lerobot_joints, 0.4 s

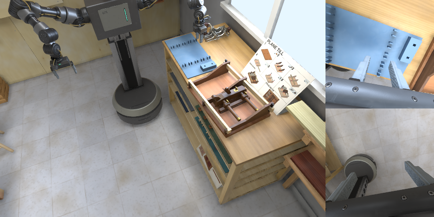R joints -28 133 17 121 -54 22 145, 418 -437 214, 0 0 -100, 0 -100 0, 110. L joints -29 134 -2 109 -43 25 -134, 428 531 187, 0 1 -100, 100 10 0, 44. Torso joints 763. Base. Camera 1712 -102 1216, -60 13 -79, 33 94 -9
{"right_j1.pos": -28.4, "right_j2.pos": 133.2, "right_j3.pos": 16.6, "right_j4.pos": 120.8, "right_j5.pos": -54.1, "right_j6.pos": 22.2, "right_j7.pos": 145.4, "right_grip.pos": 100, "left_j1.pos": -28.5, "left_j2.pos": 134.4, "left_j3.pos": -1.6, "left_j4.pos": 108.5, "left_j5.pos": -43.0, "left_j6.pos": 24.8, "left_j7.pos": -133.8, "left_grip.pos": 40, "t1.pos": 763.3, "forward.pos": 0.0, "left.pos": 0.0, "turn_left.pos": 0.0}

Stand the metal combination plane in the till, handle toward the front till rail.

{"right_j1.pos": -28.9, "right_j2.pos": 133.4, "right_j3.pos": 16.7, "right_j4.pos": 120.3, "right_j5.pos": -54.0, "right_j6.pos": 22.4, "right_j7.pos": 145.3, "right_grip.pos": 100, "left_j1.pos": -29.1, "left_j2.pos": 134.6, "left_j3.pos": -1.4, "left_j4.pos": 108.0, "left_j5.pos": -42.9, "left_j6.pos": 25.0, "left_j7.pos": -133.8, "left_grip.pos": 40, "t1.pos": 763.3, "forward.pos": -53.0, "left.pos": 0.0, "turn_left.pos": -0.1}
